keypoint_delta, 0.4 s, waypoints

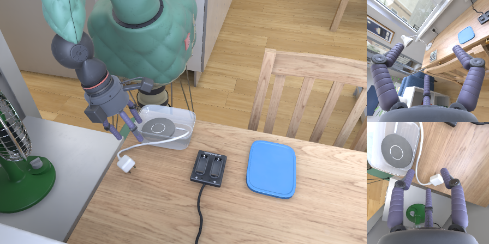R -126 516 493, 34 94 1, 59 -21 -78, 62. L 369 270 917, 2 7 -100, -93 38 1, 102. Camera 631, 0 70 71, 100 0 0

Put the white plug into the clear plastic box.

R434529461547486507505490484 L500500499
